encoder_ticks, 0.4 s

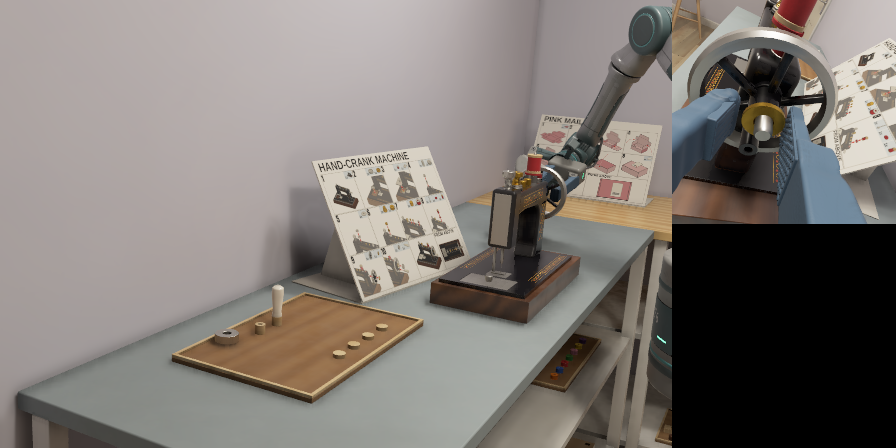R joints 64 44 104 55 92 18, 395 -291 193, 52 81 -27, 85 -50 15, 36. Torso joints 167. Base. Camera 676 1606 521, 9 -97 -23, -99 -11 5
2781,2545,3233,2675,3094,2248,36,167,0,0,2048

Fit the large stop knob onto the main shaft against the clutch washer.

2780,2545,3232,2676,3094,2249,47,167,0,0,2048
